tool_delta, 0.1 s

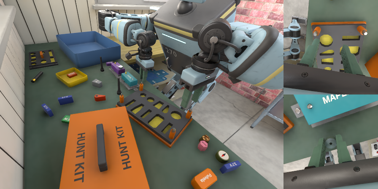R 34 386 636, 0 100 1, -46 -1 89, 22. L 183 282 337, 1 100 0, -83 1 -56, 45. Base. Camera 419, 4 62 78, 100 -7 0

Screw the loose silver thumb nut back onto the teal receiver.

R504499475500500465478 L500500500 B500500500
